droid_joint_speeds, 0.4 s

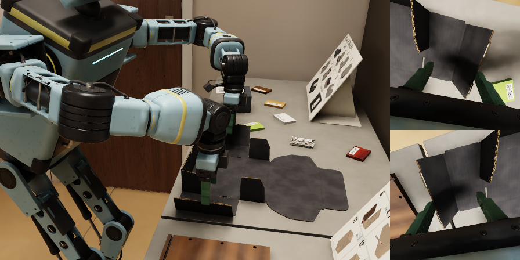R joints 120 35 -108 97 -86 72 -125, 514 -160 76, -1 5 -100, -10 99 5, 81. L joints 110 52 -95 110 -95 80 -114, 470 240 76, 0 -5 -100, -12 99 -5, 81. Torso joints 418. Base. Camera 762 -1033 669, -28 86 -43, 95 32 1

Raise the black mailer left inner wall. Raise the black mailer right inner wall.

[-0.03, 0.17, -0.07, 0.00, -0.03, -0.06, -0.17, 0.28, -0.07, 0.21, -0.02, 0.02, -0.04, -0.07, -0.19, 0.28, 0.003, 0.000, 0.000, 0.000]
